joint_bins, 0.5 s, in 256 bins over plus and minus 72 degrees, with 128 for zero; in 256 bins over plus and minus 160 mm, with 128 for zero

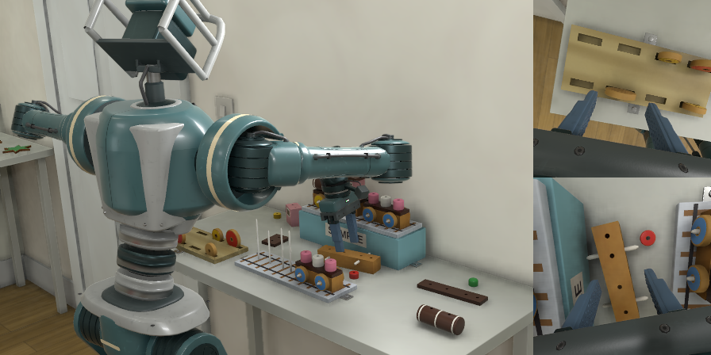R joints 81 27 -99 91 -103 86 -29, 474 -128 65, 2 -17 -99, -99 -10 0, 58. L joints 58 92 -81 137 63 -62 45, 321 335 94, 26 -4 -96, -10 -99 1, 64. Torso joints 429. Base. Camera -914 -1175 762, 70 66 -29, 67 -74 -6

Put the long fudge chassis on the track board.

126 127 127 125 127 126 127 135 128 127 128 127 127 129 128 149 128 128 128 128
